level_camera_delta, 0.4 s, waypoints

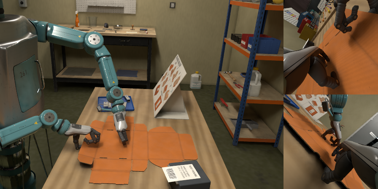R -203 647 965, 32 94 5, 93 -33 16, 27, tips 17 17 107, 16 75 108, 6 43 74. L -63 658 1024, 18 98 1, -26 4 96, 26, tips 16 -19 106, 16 -75 107, 6 -44 74. Base. Camera 657, 1 38 93, 100 -4 0

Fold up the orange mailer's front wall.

R517472509498501510499t501501499i500500500m500500500 L500511499499500500501t500501501i500500500m500500501 B500500500
